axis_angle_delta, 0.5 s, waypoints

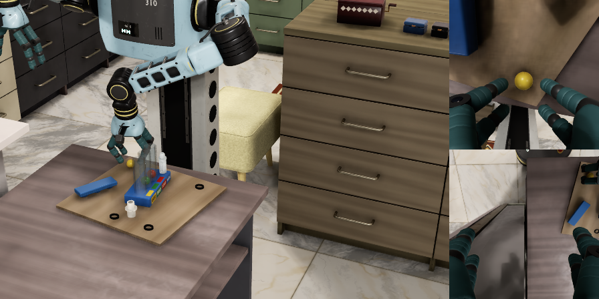R 481 -151 319, 0 0 -100, 0 100 0, 112, tips 19 -66 131, 19 66 131, -19 66 131, -19 -67 131. L 354 85 36, -17 -4 -98, 26 -97 0, 37, tips 19 26 131, 19 -26 131, -19 -26 131, -19 26 131. Base. Camera 1844 1011 979, -81 -36 -47, -40 91 0

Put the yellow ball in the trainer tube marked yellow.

right position: 0.0 0.0 0.0; rotation: -0.16 -0.95 -0.26 0.1; ring: 0.0 0.0 0.0
left position: -0.1 -0.1 -0.5; rotation: -0.55 -0.83 -0.09 0.2; gripper: 2.3; thumb: 0.0 -0.8 0.0; index: 0.0 0.9 0.0; middle: 0.0 0.9 0.0; ring: 0.0 -0.9 0.0
base: 0.0 0.0 0.0
